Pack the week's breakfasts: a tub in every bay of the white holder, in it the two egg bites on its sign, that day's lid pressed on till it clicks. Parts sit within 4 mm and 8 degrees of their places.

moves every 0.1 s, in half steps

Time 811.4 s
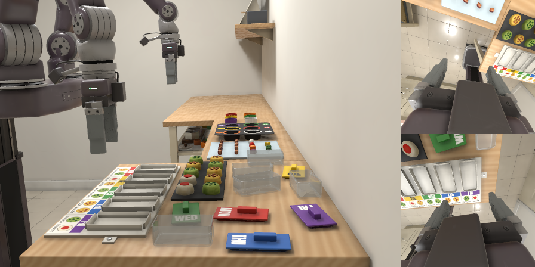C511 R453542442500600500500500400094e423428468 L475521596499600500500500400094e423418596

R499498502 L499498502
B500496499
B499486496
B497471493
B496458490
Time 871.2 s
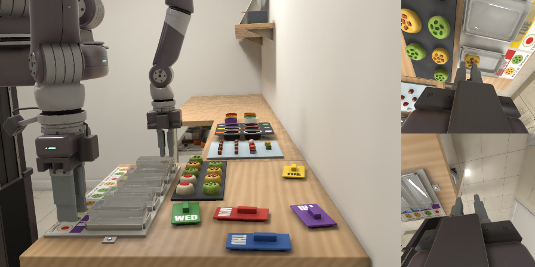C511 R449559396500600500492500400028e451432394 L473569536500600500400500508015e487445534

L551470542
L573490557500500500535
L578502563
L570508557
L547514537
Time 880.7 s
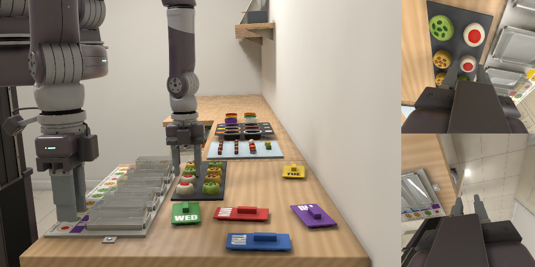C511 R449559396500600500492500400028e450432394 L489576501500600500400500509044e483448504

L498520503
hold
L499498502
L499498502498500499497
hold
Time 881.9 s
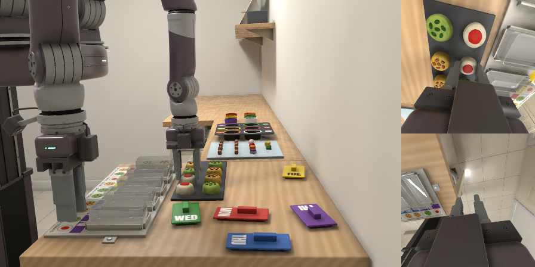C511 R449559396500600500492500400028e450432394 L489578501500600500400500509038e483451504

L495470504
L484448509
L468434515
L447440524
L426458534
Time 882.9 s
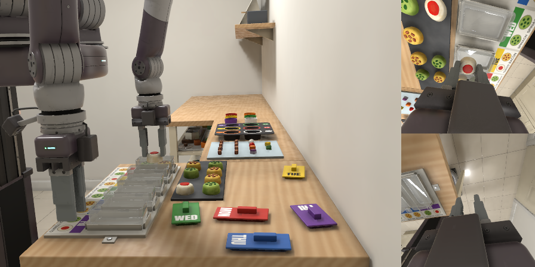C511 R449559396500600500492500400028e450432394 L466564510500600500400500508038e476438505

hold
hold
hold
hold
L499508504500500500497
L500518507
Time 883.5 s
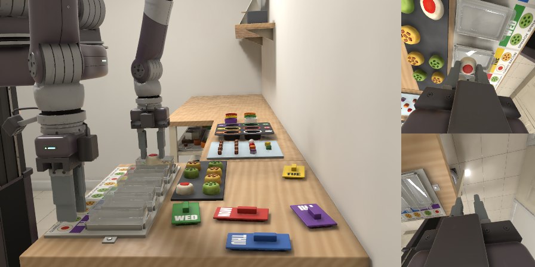C511 R449559396500600500492500400028e450432394 L466566511500600500400500509038e476439505

L500528507
L499532504
L501532503
L502528501
L502524501
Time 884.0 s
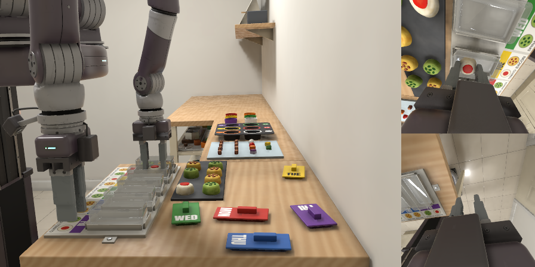C511 R449559396500600500492500400028e450432394 L466575511500600500400500508037e479448505

L501518503
L498510503
L499502502498498499504
hold
L498498503500500500500
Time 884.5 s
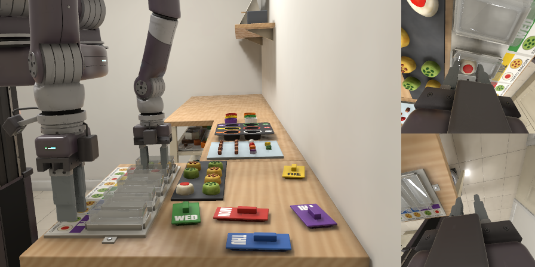C511 R449559396500600500492500400028e450432394 L467577511500600500400500508041e479451505

L498494503
L499490502
L499488502
L499490502
L498494503
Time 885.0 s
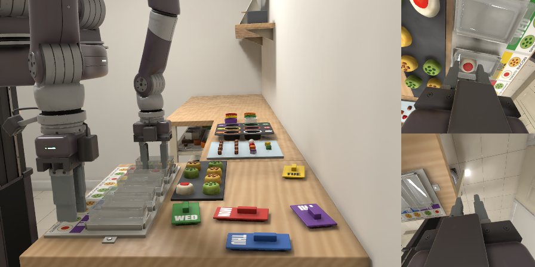C511 R449559396500600500492500400028e450432394 L467574511500600500400500508041e479449505

hold
hold
L499498502500500500474
hold
hold
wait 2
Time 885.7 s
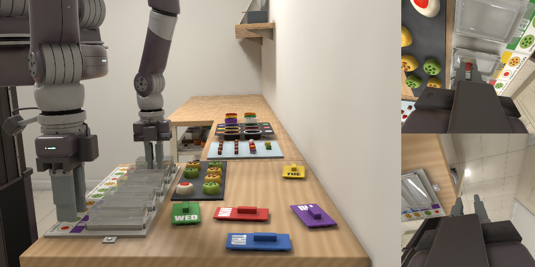C511 R449559396500600500492500400028e450432394 L467574511500600500400500508015e479449505

L498504503
L498508503
L499506502
hold
L502502501
L504502501
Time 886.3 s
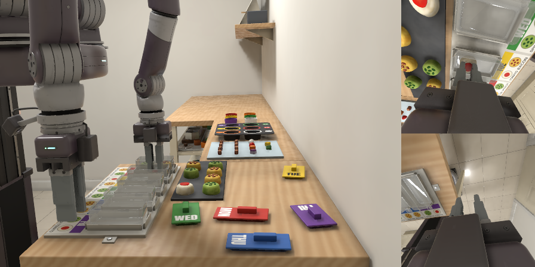C511 R449559396500600500492500400028e450432394 L467575512500600500400500508015e479449505

L509502501
L512502501
L512502501
L509502501
hold
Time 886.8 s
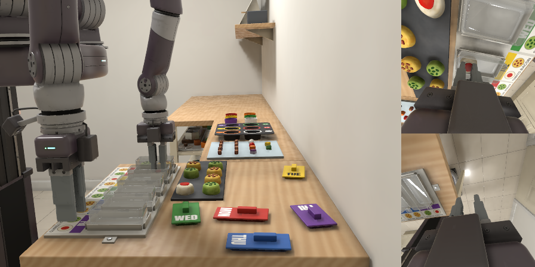C511 R449559396500600500492500400028e450432394 L469575511500600500400500508015e480449506

L502502501
hold
hold
hold
L499490502
L499476502
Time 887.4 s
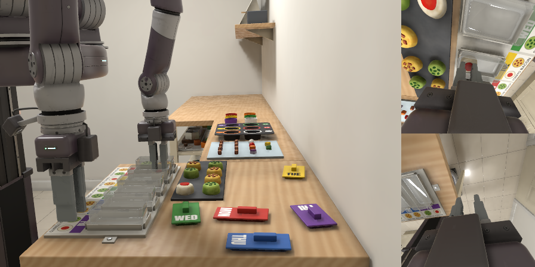C511 R449559396500600500492500400028e450432394 L470574511500600500400500508015e480448506

L503466507
L510462514
L528470534
L548482554500500500535
L562494569
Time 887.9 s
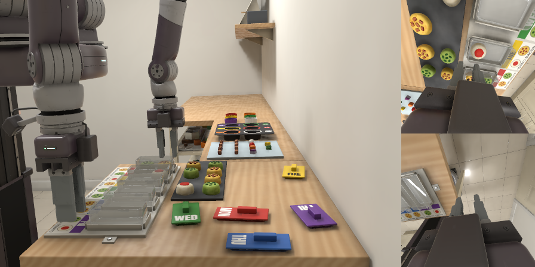C511 R449559396500600500492500400028e450432394 L477567519500600499400500508040e482440516

L569500573
L565504571
L558510564
L540514544
L520518524
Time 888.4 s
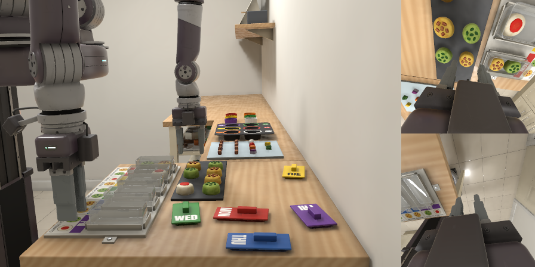C511 R449559396500600500492500400028e450432394 L491569535499600499400500508050e488442535

L507512507
L502504501
hold
hold
hold
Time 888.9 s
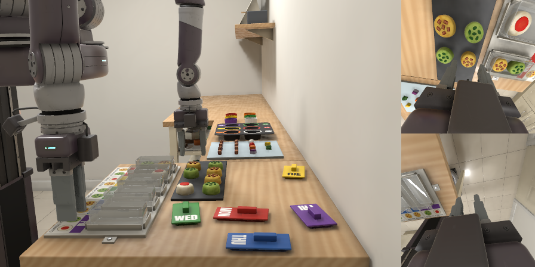C511 R449559396500600500492500400028e450432394 L492571535500600500400500508050e489443535

L498514499500502500497
L499528497500502500496
L498534499500500500497
L498530499
L497518501
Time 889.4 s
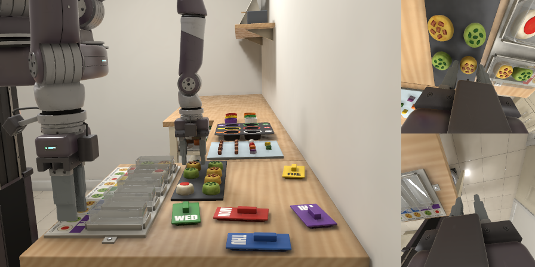C511 R450559396500600500492500400028e450432394 L492578534499600500400499509044e490450534

hold
hold
L499498502501500498497
L499500502501500498496
L500500500500500500497
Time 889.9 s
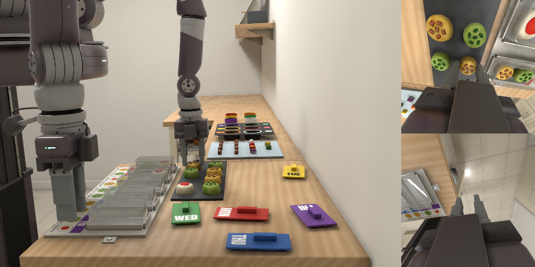C511 R449559396500600500492500400028e450432394 L492578534500600500400500508040e490451534

hold
L499498502500500500497
hold
hold
L497484501
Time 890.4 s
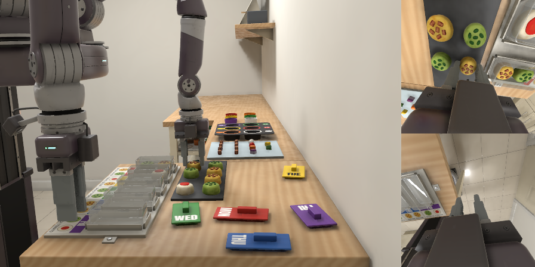C511 R449559396500600500492500400028e450432394 L492578534500600500400500508039e490451534

L496466499
L487438494
L471420485
L445430470
L424456455
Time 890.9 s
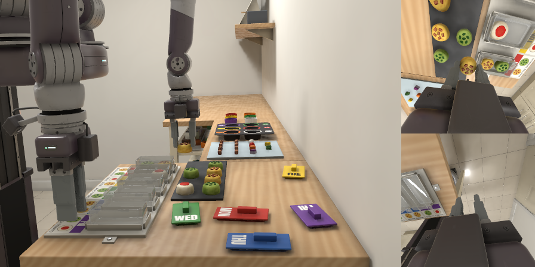C511 R449559396500600500492500400028e450432394 L484562529501600501400500508039e485436530

L412486445
L407508441497500501500
L406518443
L411518449
L433514464
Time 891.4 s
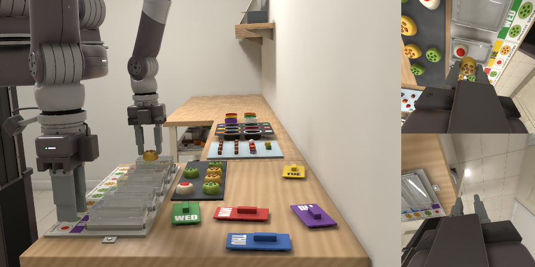C511 R449559396500600500492500400028e451432394 L462564514501600501400501508039e476438508

L457508478
L478504490
hold
hold
hold
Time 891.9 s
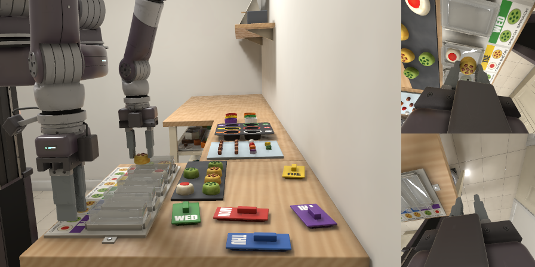C511 R449559396500600500492500400028e451432394 L458565512500600500400500508039e472440502

hold
L497510501500500500496
L497522501
L497530501
L499534502
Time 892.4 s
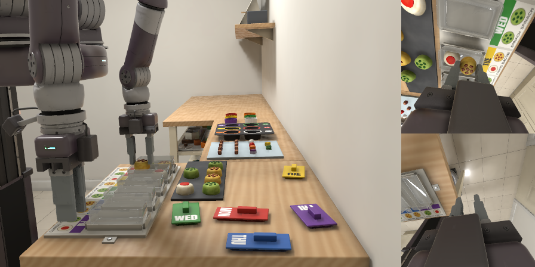C511 R449559396500600500492500400028e450432394 L458570512500600500400500508038e473445501

L496532502
L493524503
L496510502500500500500
L496502502500500500510
L499498502500500500505
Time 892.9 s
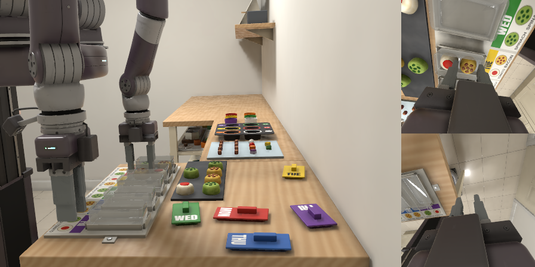C511 R449559396500600500492500400028e450432394 L457575512500600500400500508046e474450500

hold
hold
L499500502500500500472
hold
hold
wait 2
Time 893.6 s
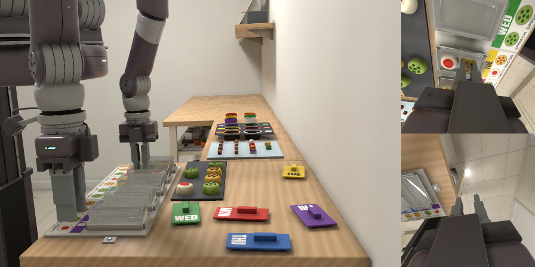C511 R449559396500600500492500400028e450432394 L457575512500600501400500508015e474450500

L498502503
L499506502
hold
hold
L494502501
L491502503
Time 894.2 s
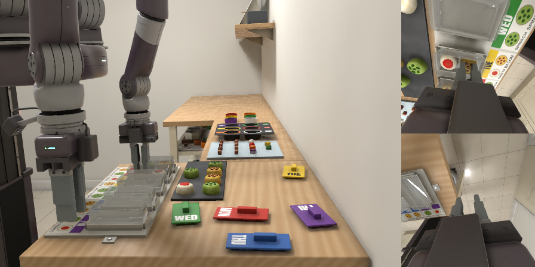C511 R449559396500600500492500400028e450432394 L457575512500600501400500508015e474451500

L488502504
L488502504
L491502503
hold
hold
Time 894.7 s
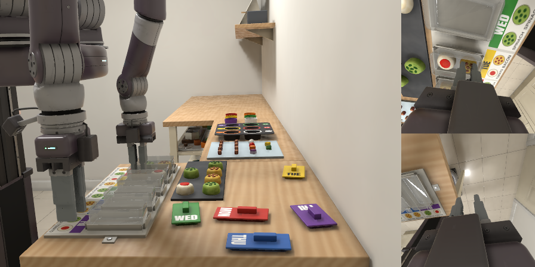C511 R449559396500600500492500400028e450432394 L456575512500600500400500508015e473451499

hold
hold
L495490504
L497476505
L508460506
L521452512
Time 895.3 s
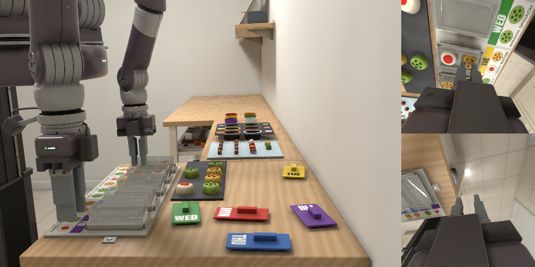C511 R449559396500600500492500400028e450432394 L457569512500600500400500508015e473446500

L547464523
L572484532500500500535
L589498536
L593506537
L593510537
